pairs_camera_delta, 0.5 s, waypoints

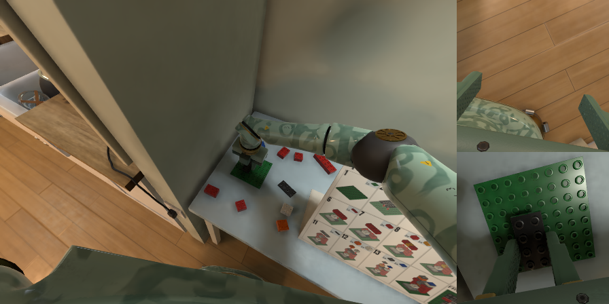R 77 47 678, 6 53 85, 86 41 -32, 31. L -331 619 598, -33 67 67, -40 -74 54, 110. Base. Camera 1361, 0 -59 -81

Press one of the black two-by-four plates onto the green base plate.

R: position x=-4 y=+7 z=+9 rotation rx=+0.3 ry=-0.3 rz=-0.4 grip=-10 | L: position x=+0 y=+0 z=+0 | base forward=+0 left=+0 turn_left=+0.0
